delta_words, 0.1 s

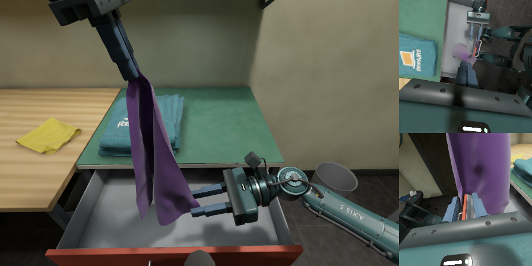R -8 392 229, -98 17 -12, -12 1 99, 31. L -101 110 275, 21 98 1, -1 1 -100, 2. Base. Head 0 40. Camera 1298, 0 64 77, 100 0 0

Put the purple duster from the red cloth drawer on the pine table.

R right 1 near 2 close 4 L right 0 close 2 E500500
